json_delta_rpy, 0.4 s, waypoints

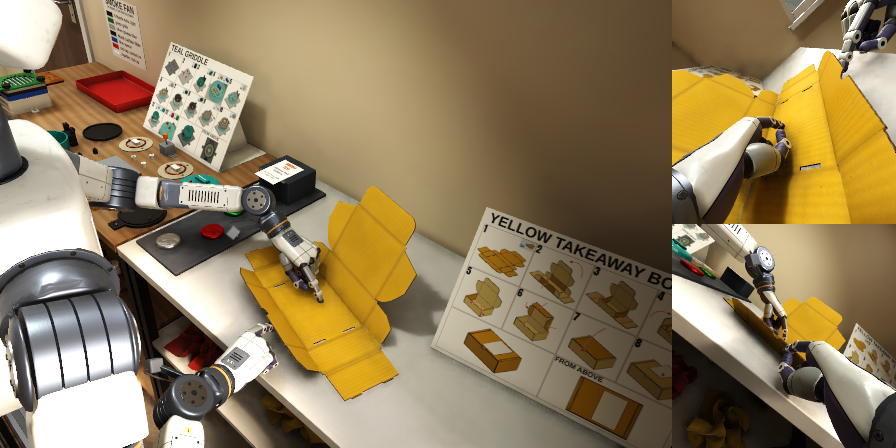R 348 -54 798, 50 21 -84, 77 32 55, 0, tips 32 78 95, 29 110 121, 5 40 64, -10 38 59, -22 38 54. L 528 77 792, 7 -25 -96, -26 93 -26, 0, tips 33 -78 95, 29 -112 121, 5 -40 64, -10 -38 59, -22 -38 55. Base. Camera 72 -609 1575, 50 64 -59, 81 -58 6

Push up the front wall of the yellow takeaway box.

{"right": {"position": {"x": 38.9, "y": -7.9, "z": 22.2}, "rotation": {"roll": -1.1, "pitch": 3.0, "yaw": 2.8}, "thumb": {"thumb_x": 0.5, "thumb_y": -0.5, "thumb_z": 0.3}, "index": {"index_x": -0.1, "index_y": 0.3, "index_z": -0.1}, "middle": {"middle_x": 0.0, "middle_y": 0.0, "middle_z": -0.1}, "ring": {"ring_x": -0.2, "ring_y": -0.8, "ring_z": 0.3}, "little": {"little_x": 0.2, "little_y": 0.1, "little_z": 0.0}}, "left": {"position": {"x": -0.4, "y": 1.6, "z": -6.4}, "rotation": {"roll": 1.4, "pitch": 0.4, "yaw": -0.1}, "thumb": {"thumb_x": -0.1, "thumb_y": -0.3, "thumb_z": 0.2}, "index": {"index_x": -1.0, "index_y": 11.1, "index_z": 3.9}, "middle": {"middle_x": 0.0, "middle_y": 0.3, "middle_z": 0.1}, "ring": {"ring_x": 0.0, "ring_y": -0.1, "ring_z": 0.0}, "little": {"little_x": 0.2, "little_y": -0.1, "little_z": 0.0}}, "base": {"forward": 0.0, "left": -0.1, "turn_left": 0.0}}
